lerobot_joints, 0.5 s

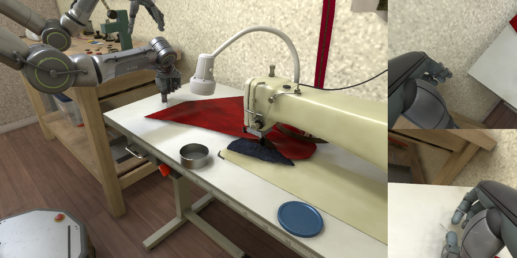R joints 42 -8 52 31 -68 -57, 718 42 16, 1 4 -100, 38 92 4, 6, tips 20 39 128, 21 73 130, 8 52 88, -12 47 79, -25 47 71. L joints 38 16 101 13 -101 13, 729 267 253, 0 0 -100, -100 0 0, 114, tips 18 13 147, 25 -124 148, 5 -124 149, -15 -125 145, -33 -123 122. Torso joints 807. Camera 464 -863 414, 33 80 -50, 92 -40 -4
{"right_j1.pos": 42.5, "right_j2.pos": -7.6, "right_j3.pos": 51.6, "right_j4.pos": 30.6, "right_j5.pos": -68.1, "right_j6.pos": -57.0, "right_grip.pos": 5, "right_thumb_x.pos": 20.4, "right_thumb_y.pos": 38.9, "right_thumb_z.pos": 127.8, "right_index_x.pos": 21.4, "right_index_y.pos": 72.9, "right_index_z.pos": 129.7, "right_middle_x.pos": 7.5, "right_middle_y.pos": 51.7, "right_middle_z.pos": 88.0, "right_ring_x.pos": -11.8, "right_ring_y.pos": 47.5, "right_ring_z.pos": 79.0, "right_little_x.pos": -25.4, "right_little_y.pos": 46.8, "right_little_z.pos": 70.6, "left_j1.pos": 38.5, "left_j2.pos": 16.1, "left_j3.pos": 101.4, "left_j4.pos": 12.6, "left_j5.pos": -101.2, "left_j6.pos": 13.0, "left_grip.pos": 100, "left_thumb_x.pos": 17.9, "left_thumb_y.pos": 12.6, "left_thumb_z.pos": 147.0, "left_index_x.pos": 25.1, "left_index_y.pos": -124.1, "left_index_z.pos": 148.4, "left_middle_x.pos": 4.7, "left_middle_y.pos": -124.5, "left_middle_z.pos": 149.1, "left_ring_x.pos": -14.9, "left_ring_y.pos": -125.3, "left_ring_z.pos": 144.6, "left_little_x.pos": -33.4, "left_little_y.pos": -123.0, "left_little_z.pos": 122.4, "t1.pos": 807.4}

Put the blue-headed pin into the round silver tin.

{"right_j1.pos": 43.8, "right_j2.pos": -7.6, "right_j3.pos": 48.6, "right_j4.pos": 31.9, "right_j5.pos": -66.3, "right_j6.pos": -58.7, "right_grip.pos": 5, "right_thumb_x.pos": 20.5, "right_thumb_y.pos": 38.7, "right_thumb_z.pos": 127.9, "right_index_x.pos": 20.6, "right_index_y.pos": 73.3, "right_index_z.pos": 129.7, "right_middle_x.pos": 7.5, "right_middle_y.pos": 51.7, "right_middle_z.pos": 88.1, "right_ring_x.pos": -11.9, "right_ring_y.pos": 47.5, "right_ring_z.pos": 79.1, "right_little_x.pos": -25.2, "right_little_y.pos": 46.8, "right_little_z.pos": 70.2, "left_j1.pos": 38.5, "left_j2.pos": 16.1, "left_j3.pos": 101.4, "left_j4.pos": 12.7, "left_j5.pos": -101.2, "left_j6.pos": 13.1, "left_grip.pos": 100, "left_thumb_x.pos": 17.9, "left_thumb_y.pos": 12.6, "left_thumb_z.pos": 147.0, "left_index_x.pos": 25.1, "left_index_y.pos": -124.1, "left_index_z.pos": 148.4, "left_middle_x.pos": 4.7, "left_middle_y.pos": -124.5, "left_middle_z.pos": 149.1, "left_ring_x.pos": -14.9, "left_ring_y.pos": -125.3, "left_ring_z.pos": 144.6, "left_little_x.pos": -33.4, "left_little_y.pos": -123.0, "left_little_z.pos": 122.4, "t1.pos": 807.3}
